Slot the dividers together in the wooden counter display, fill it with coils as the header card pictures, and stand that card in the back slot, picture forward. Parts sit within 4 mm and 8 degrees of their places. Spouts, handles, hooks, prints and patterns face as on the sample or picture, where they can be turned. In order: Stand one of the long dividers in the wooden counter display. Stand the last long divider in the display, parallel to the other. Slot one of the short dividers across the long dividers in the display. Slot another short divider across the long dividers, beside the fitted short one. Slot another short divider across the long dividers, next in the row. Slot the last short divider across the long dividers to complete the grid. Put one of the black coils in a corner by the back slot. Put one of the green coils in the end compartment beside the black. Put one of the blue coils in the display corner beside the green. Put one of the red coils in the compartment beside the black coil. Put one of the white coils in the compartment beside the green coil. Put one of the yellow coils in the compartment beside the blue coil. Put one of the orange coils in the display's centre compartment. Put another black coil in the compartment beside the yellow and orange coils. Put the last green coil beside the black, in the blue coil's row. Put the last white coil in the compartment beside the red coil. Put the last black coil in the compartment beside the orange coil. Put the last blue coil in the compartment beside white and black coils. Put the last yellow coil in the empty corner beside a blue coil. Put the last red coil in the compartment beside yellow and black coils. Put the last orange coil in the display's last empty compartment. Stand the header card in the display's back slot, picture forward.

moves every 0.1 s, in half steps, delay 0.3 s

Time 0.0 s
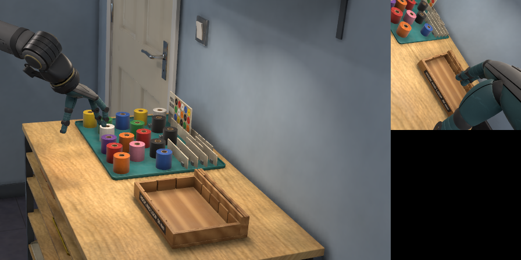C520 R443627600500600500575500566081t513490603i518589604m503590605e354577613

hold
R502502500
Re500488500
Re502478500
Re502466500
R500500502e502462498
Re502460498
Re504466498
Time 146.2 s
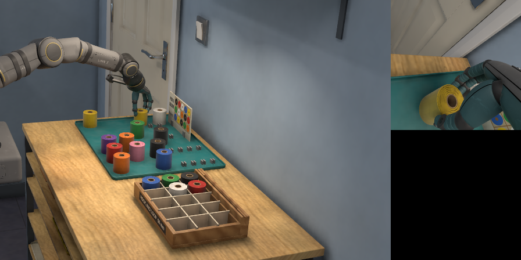C520 R462683794500600500552500585043t513511604i518566605m504566605e396617717

hold
hold
R501470498
R502442493
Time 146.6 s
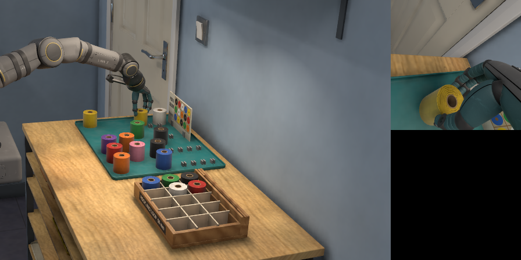C520 R462683794500600500552500585042t513511605i517566605m503565605e396617717

R504410481500504500500
R506400457500510500500
R512420423500520500500
R517450391500528500500
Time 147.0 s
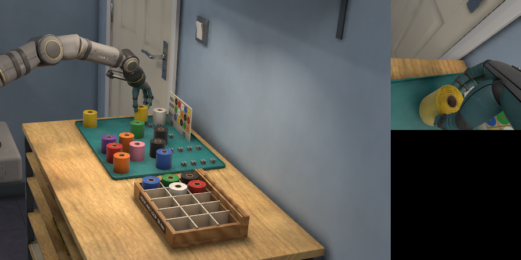C520 R462676793500600500553500585042t513511605i517566605m503565605e395612716

R520480370500534500500
R520492361500536500500e469422456
R522496359498536500500e472436460
R522498361499536502500e476446461
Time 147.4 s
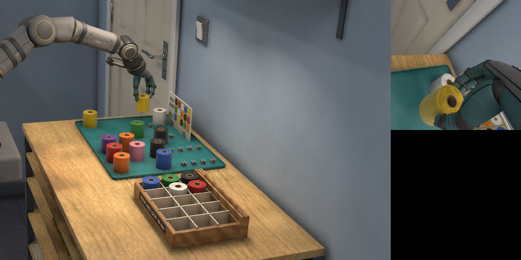C520 R464665778500600501564499577042t513511605i517566605m503565605e390596710

R522498361499536502500e482454459
R522498361500536500500e484460459
R522498361500536500500
R522498361498536500500
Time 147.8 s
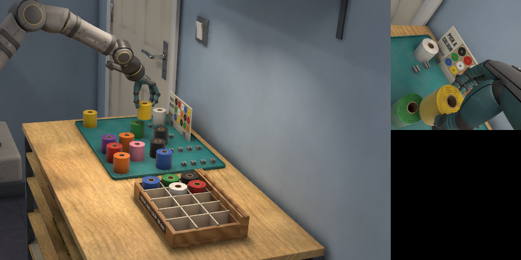C520 R467665758500600500577500564042t513511605i517566605m503565605e387588704

R522498361498536500500
R522498363498536500500
R522496363500536500500
R522496361500536500500
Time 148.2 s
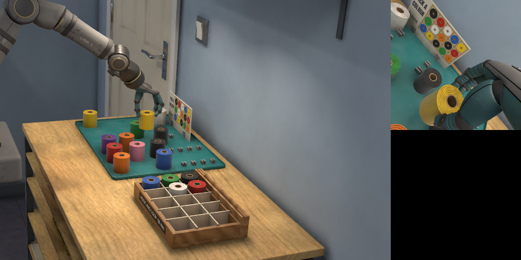C520 R471664734500600501589500546042t513511605i517566605m503565605e384581697

R522498361500536500500
R522498361499536502500
R522498363498536500500
R522498363500536500500t500517497
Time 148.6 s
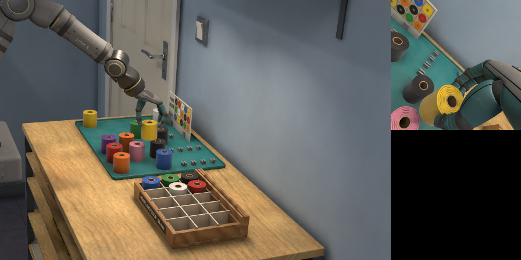C520 R475664711500600501596499527042t513511605i517566605m503565605e383578691

R522498363500536500500
R522498361500536500500e521506487
R522498361498536500500
R521498363498536500500
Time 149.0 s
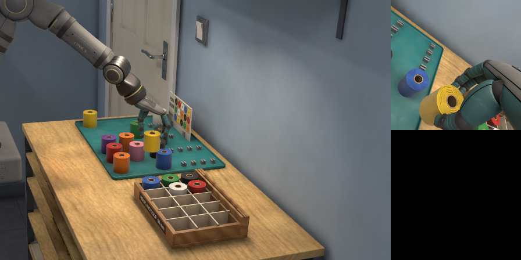C520 R478664688500600500600500506042t513511605i517566605m503565605e385577686

R522496363500536500500
R522498363500536500500
R522498363500536500500
R520500370500534500500
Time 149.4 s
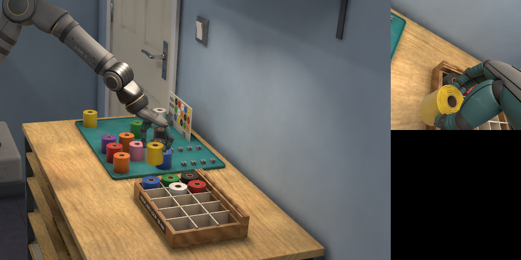C520 R482663665500600500599500485042t513511604i517566605m503565605e389578684

R514512398500528500500
R510524430498518500500
R506524466498510500500
hold
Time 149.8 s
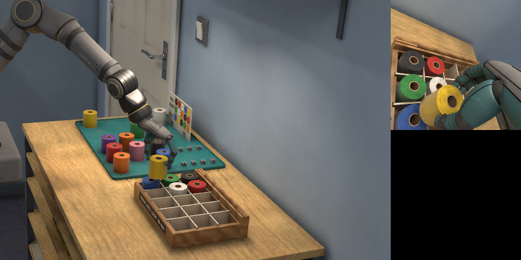C520 R486663640500600501593501463042t513511604i517566605m503565605e398583679

R501504498500502498500
R500500500
hold
hold
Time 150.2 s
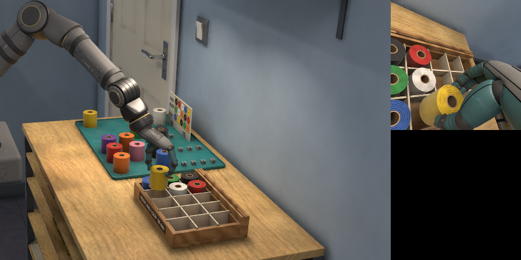C520 R486667636499600500591501459042t513511604i517566605m503565605e400585678

R500502502
R501506504
R501514504
R500520502
R500528500
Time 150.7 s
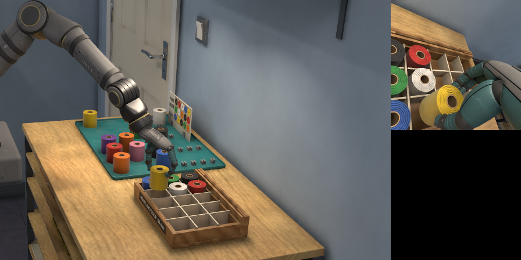C520 R486667636500600500591500459042t513511604i517566605m503565605e400585678

R502534500
R500542500
R500546500
R500546500
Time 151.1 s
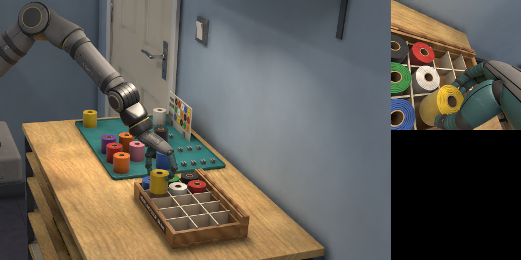C520 R487671636500600500591500459042t513511604i517566605m503565605e402586677

R500542500
R500530500
hold
hold
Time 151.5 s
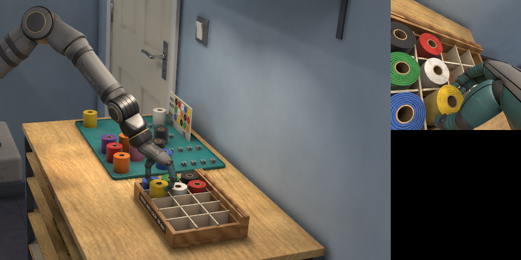C520 R487678636500600500591500459042t513511604i517566605m503565605e404587675

hold
hold
hold
hold
R502500501
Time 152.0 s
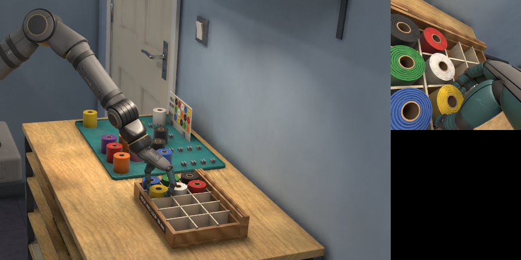C520 R486681636500600500591500459042t513511604i517566605m503565605e405589674

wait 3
Rt500513498i500492499m500495499
R500498500t500504500i500497500m500498500
Rt500499500i500501500m500501500
Rt500499500i500501500
Rt500499500i500502500m500502500
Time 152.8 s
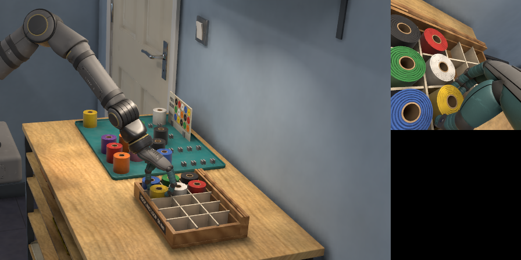C520 R487681636500600500591500459042t512511604i518566605m503565605e405589674

Rt500498500i500502500m500503500
R500500500t500497500i500504500m500504500
Rt500498500m500504500
R500484502i500502500
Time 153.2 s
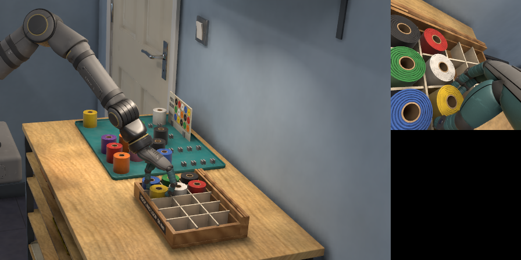C520 R487681637500600500591500459047t512508605i518568606m503568606e405589674

R499458504t500501500
R492440527t500497500i500504500m500504500
R479444565
R468464605
R461484627e443488596
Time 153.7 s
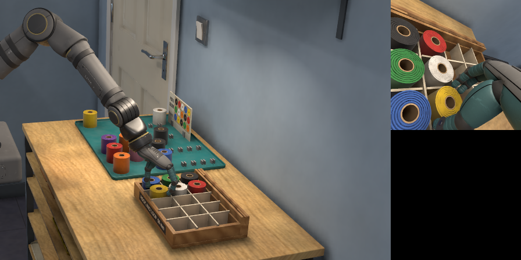C520 R487679637500600500591500459052t512507605i518571606m503571606e404588675

R457494636500502500500e440500603
R455500636
R455502638
R457502638500502502500
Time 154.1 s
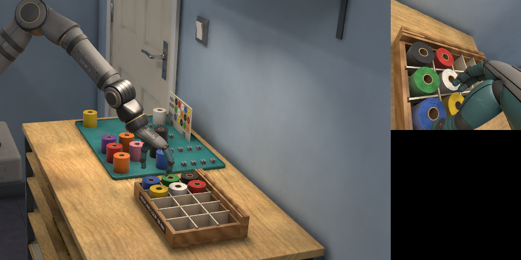C520 R482671651500600500591500459058t512504605i518575606m503575606e396584686

R458504640
R455504638
R455504638500502500500
R455502638
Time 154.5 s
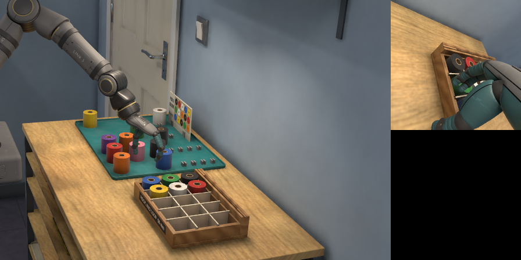C520 R475671674501600500591500458058t512504605i518575606m503575606e385585703

R457502638
R457502638
R457504636500502500500e435558545
R455504636e441558539
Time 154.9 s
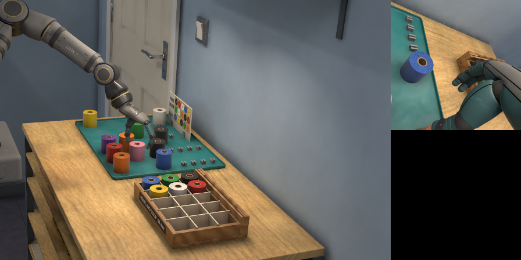C520 R466672700500600500590500457058t512504605i518575606m503575606e369595719

R461510620e456554531
R471524591e474544521
R482528554
R492522525500500502500
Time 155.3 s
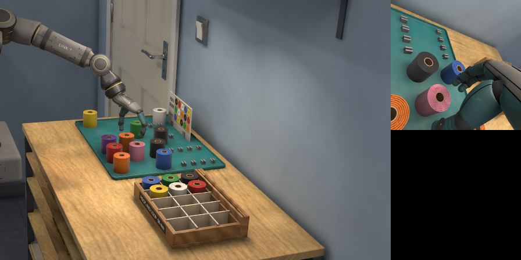C520 R460672721501600500590499456058t512504605i518575606m503575606e360602725

hold
hold
hold
hold
